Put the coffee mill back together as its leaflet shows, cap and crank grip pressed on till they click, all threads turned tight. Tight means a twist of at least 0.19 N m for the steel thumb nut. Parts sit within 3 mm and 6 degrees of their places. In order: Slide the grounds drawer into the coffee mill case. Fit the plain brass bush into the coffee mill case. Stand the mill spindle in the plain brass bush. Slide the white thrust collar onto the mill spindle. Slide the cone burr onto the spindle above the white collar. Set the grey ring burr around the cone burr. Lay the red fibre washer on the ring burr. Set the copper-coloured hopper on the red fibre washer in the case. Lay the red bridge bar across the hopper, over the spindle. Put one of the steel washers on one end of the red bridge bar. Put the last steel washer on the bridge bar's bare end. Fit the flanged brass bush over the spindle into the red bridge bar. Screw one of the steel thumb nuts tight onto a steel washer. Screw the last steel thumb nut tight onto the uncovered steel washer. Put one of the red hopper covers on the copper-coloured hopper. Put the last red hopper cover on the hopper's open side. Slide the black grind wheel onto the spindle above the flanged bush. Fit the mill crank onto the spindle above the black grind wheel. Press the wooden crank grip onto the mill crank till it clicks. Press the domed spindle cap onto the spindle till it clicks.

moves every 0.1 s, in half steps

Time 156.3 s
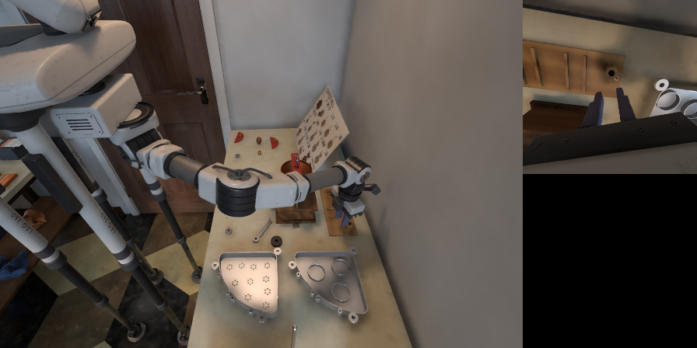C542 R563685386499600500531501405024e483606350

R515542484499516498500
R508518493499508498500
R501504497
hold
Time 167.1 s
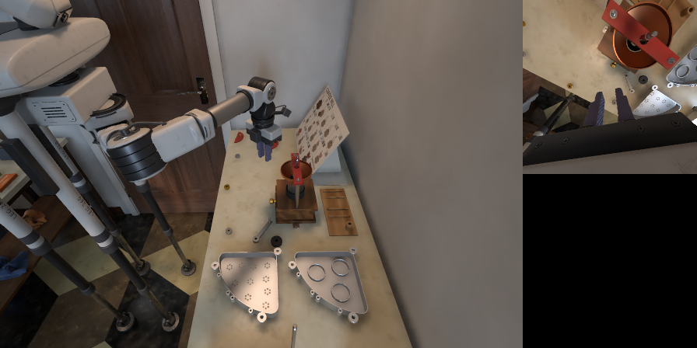C542 R498635418500600500570500429021e436577352

R491510505500496500520
R479524512500490500500
R464546522500482500500
R449562530500474500500
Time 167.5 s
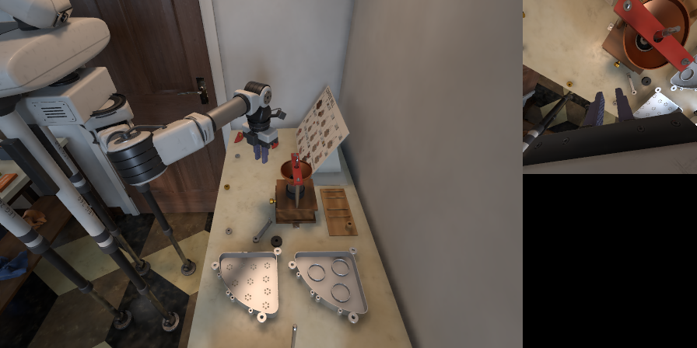C542 R495638420501600500574500432021e436579351

R441572535500470500500
R439574538500468500500
R438576539500468500500
R438576539501470502500
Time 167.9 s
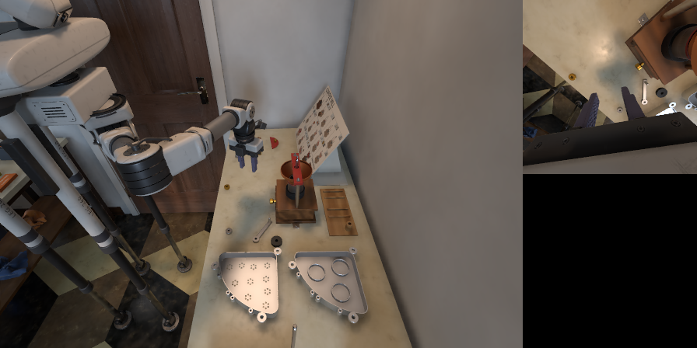C542 R481656429501600500588499453041e438586350

R438574539501470502500
R438574539502468499500
R439574536502468499500
R439574536500470500500
